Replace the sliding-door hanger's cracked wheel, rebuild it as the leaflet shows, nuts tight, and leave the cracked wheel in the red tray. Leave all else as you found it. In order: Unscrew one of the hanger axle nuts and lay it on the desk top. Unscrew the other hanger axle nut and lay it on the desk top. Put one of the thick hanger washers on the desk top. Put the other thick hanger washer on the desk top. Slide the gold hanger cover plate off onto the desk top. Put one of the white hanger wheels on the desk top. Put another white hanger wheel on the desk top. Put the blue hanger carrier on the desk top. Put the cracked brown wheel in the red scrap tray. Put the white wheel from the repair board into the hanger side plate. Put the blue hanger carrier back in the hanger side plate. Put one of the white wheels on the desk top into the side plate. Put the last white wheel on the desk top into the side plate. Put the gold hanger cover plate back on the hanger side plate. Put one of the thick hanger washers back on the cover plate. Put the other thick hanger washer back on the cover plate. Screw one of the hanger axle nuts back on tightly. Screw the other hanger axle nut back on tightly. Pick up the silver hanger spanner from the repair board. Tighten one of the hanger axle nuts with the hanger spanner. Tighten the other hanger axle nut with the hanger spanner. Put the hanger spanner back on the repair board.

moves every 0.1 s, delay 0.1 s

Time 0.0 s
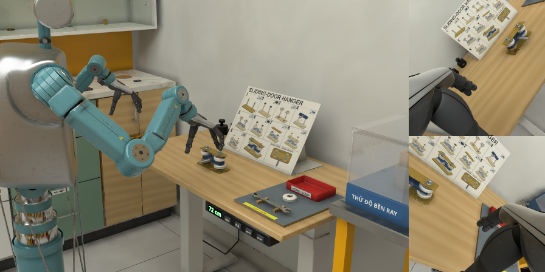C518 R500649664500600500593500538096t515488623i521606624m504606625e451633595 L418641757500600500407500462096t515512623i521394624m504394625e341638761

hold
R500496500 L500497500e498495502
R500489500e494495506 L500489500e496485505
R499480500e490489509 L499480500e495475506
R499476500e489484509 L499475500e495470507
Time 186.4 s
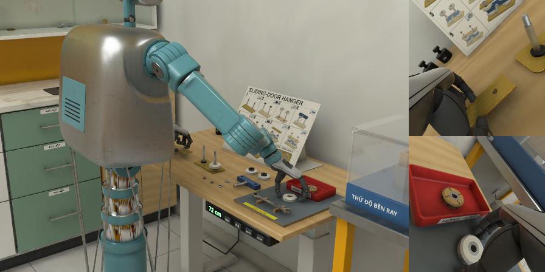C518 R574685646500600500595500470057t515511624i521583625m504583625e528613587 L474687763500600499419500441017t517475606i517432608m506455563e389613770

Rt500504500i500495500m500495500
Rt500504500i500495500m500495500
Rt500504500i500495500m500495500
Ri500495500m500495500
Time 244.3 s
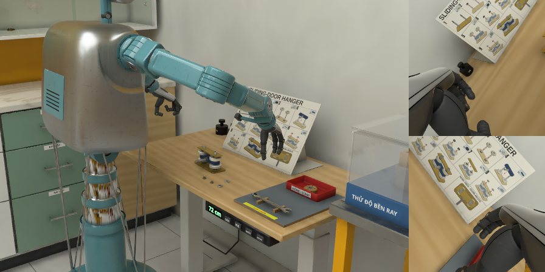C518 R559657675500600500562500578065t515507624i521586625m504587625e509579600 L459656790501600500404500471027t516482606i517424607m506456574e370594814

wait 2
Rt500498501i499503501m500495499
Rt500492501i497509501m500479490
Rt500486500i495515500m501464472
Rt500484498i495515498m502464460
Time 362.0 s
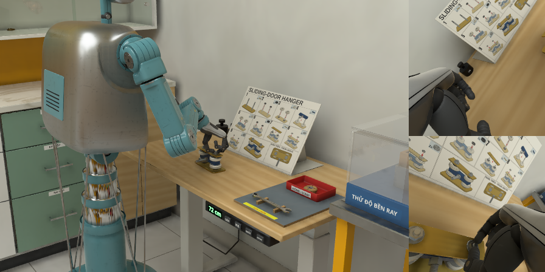C518 R512674720500600501600500498002t517533607i518557608m507544566e479637647 L459656790500600500404500470027t516482606i517424607m506456574e370595814

hold
R500501500499501500500
hold
Rt500500499i500498499
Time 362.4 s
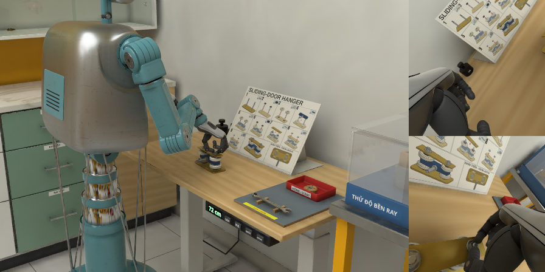C518 R512674720501600500597500475002t517533606i518557609m507544566e476637654 L459656790500600500404500470027t516482606i517424607m506456574e370595814

Rt501500500i500499500
Rt500499500i500501500
Rt500498500i500502500
Rt500497501i500503500
Rt500497500i500503500
Rt500497500i499504500
Rt500499500
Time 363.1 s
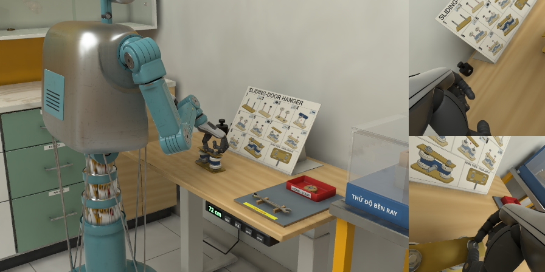C518 R512674720500600500597500475007t517530607i518560609m507544566e476637654 L459656790500600500404500470027t516482606i517424607m506456574e370595814

Rt500501500
Ri500502499m500500503
R500500500500490500500i500501499m500500505
R501500501500470500500m500500506
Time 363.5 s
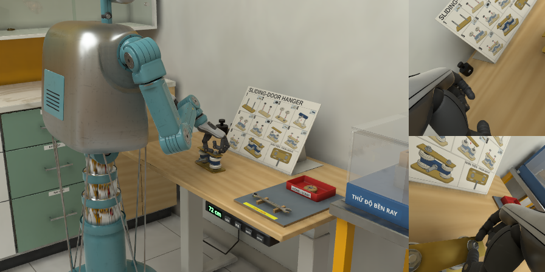C518 R512674719500600500597499475009t517530607i518563608m506544567e476637654 L459656790500600500404500470027t516482606i517424607m506456574e370595814

R502500501500454500500m500500505
R501500500500448500500m500500502e532481451
R501500501500446501500m500500502
R501500502500446501500
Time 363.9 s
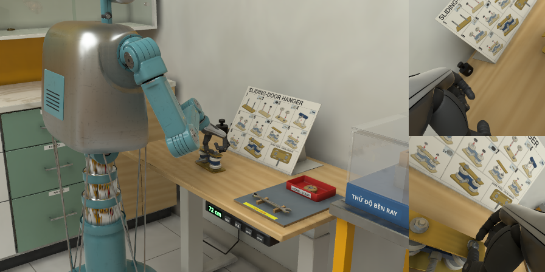C518 R512675720501600499595499532009t517530606i518564608m507544573e485633639 L459656790500600500404500470027t516482606i517424607m506456574e370595814

R500499501501457501500
R500499500501477501500
hold
hold
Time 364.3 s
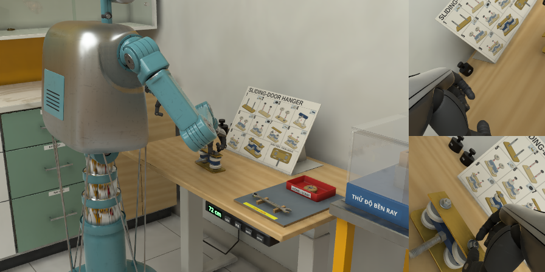C518 R512674720501600499561500579008t517530606i518564608m507544574e496624628 L459656790500600500404500470027t516482606i517424607m506456574e370595814

hold
Rt501505500i501495500
hold
Ri500495500
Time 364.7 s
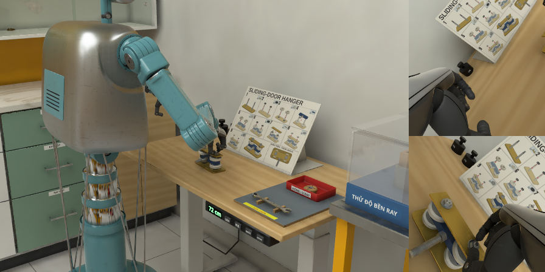C518 R512674720500600500561500580005t518533606i518562608m507544574e497623627 L459656790500600500404500470027t516482606i517424607m506456574e370595814

Rt500497500i500495500
Ri501495500
Rt500500499i500499499m500500499
Ri500499498m500500497
